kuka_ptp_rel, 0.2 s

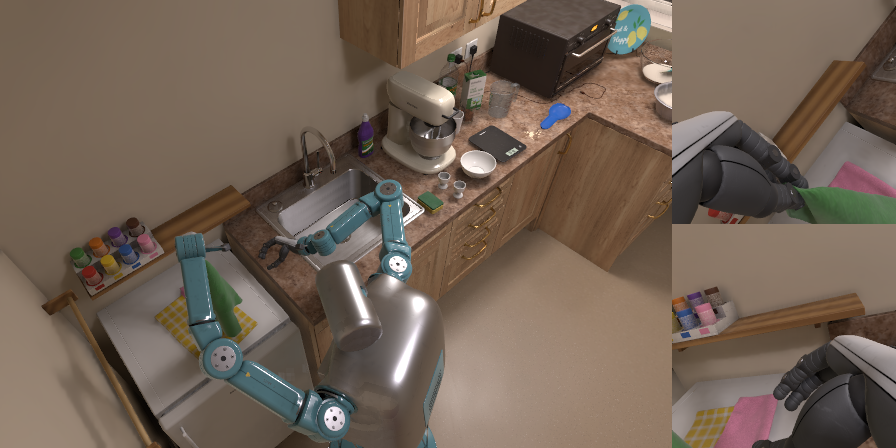R joints 112 72 -111 138 21 -51 148, 513 -195 1084, 48 70 -53, 84 -54 5, 41, tips 15 19 124, 21 75 125, 4 75 125. L joints 129 8 -81 54 96 -79 13, 586 5 1303, 10 0 -100, -80 60 -8, 0, tips 15 -44 125, 25 -51 126, 4 -50 125. Torso joints 292. Base. Camera -193 579 2399, 32 -58 -75, -91 -41 -6

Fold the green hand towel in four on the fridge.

R: PTP_REL {A1 -0.57, A2 -0.15, A3 -0.09, A4 -0.75, A5 -0.44, A6 1.03, A7 -0.04}
R: GRIP(40.6)
L: PTP_REL {A1 -0.65, A2 0.37, A3 1.30, A4 0.67, A5 0.35, A6 0.43, A7 -6.44}
